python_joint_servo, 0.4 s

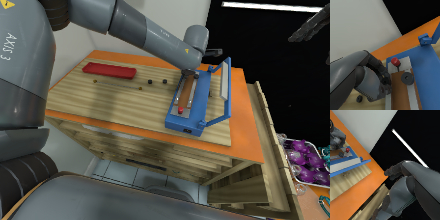R joints 47 92 -10 118 96 -84 28, 522 -304 320, 0 0 -100, 97 26 0, 96, tips 17 -13 122, 29 106 123, 6 107 125, -18 107 121. L joints 118 40 -116 101 77 -59 107, 636 13 108, 0 0 -100, -96 -29 0, 14, tips 16 -32 123, 25 -62 124, 6 -62 124, -13 -42 57. Torso joints 595. Base. Camera 123 13 481, 59 12 -80, 19 -98 0
right.servo_j([0.817, 1.610, -0.174, 2.052, 1.669, -1.471, 0.485])
right.gripper.move(0.096)
right.move_thumb(0.017, -0.013, 0.122)
right.move_index(0.029, 0.106, 0.123)
right.move_middle(0.006, 0.107, 0.125)
right.move_ring(-0.018, 0.107, 0.121)
left.servo_j([2.056, 0.692, -2.023, 1.770, 1.341, -1.036, 1.869])
left.gripper.move(0.014)
left.move_thumb(0.016, -0.032, 0.123)
left.move_index(0.025, -0.062, 0.124)
left.move_middle(0.006, -0.062, 0.124)
left.move_ring(-0.013, -0.042, 0.057)
torso.move(0.595)
base.move(0.000, 0.000, 0.000)

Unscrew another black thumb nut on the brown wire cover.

right.servo_j([0.813, 1.612, -0.171, 2.056, 1.669, -1.468, 0.488])
right.move_index(0.029, 0.106, 0.124)
left.servo_j([2.015, 0.398, -1.948, 1.372, 1.715, -1.519, 2.346])
left.gripper.move(0.000)
left.move_thumb(0.021, -0.066, 0.106)
left.move_index(0.023, -0.044, 0.117)
left.move_middle(0.006, -0.045, 0.116)
torso.move(0.596)
